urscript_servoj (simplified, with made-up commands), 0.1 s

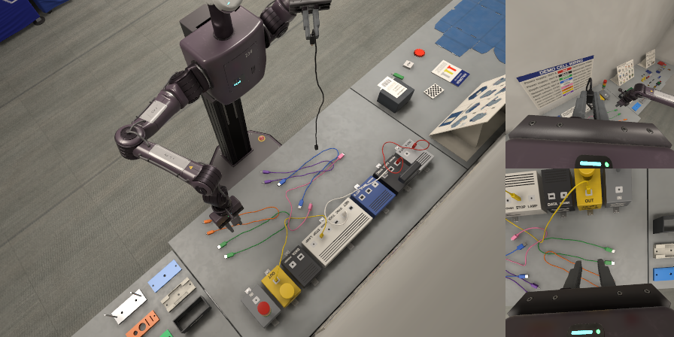R joints 125 70 -128 98 -70 4 -64, 516 -412 212, 25 0 -97, 0 -100 0, 30. L joints 155 42 -86 97 -65 24 -46, 443 35 751, 69 -59 -41, -65 -76 0, 12. Torso joints 760. Base. Camera 946 -539 1438, -40 24 -88, 67 74 -10
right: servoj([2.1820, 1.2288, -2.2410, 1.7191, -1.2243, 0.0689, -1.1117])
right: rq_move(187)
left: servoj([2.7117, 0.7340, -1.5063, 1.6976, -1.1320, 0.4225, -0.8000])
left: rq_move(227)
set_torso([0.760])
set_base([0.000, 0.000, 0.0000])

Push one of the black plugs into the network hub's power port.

left: rq_move(255)
set_base([0.000, 0.000, -0.0001])
